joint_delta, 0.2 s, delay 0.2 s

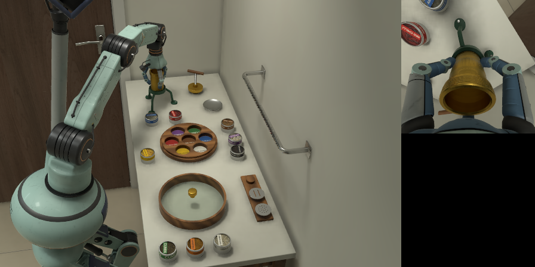R joints -61 49 56 -10 71 -40, 305 566 122, 0 0 -100, -23 97 0, 51, tips 0 -34 146, 29 17 146, -28 17 146. Torso joints 201. Base. Camera 152 -1235 1247, 15 77 -62, 98 -18 2

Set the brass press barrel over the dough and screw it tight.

R501500501501499927485t500525490i470483485m529481484 B500500500
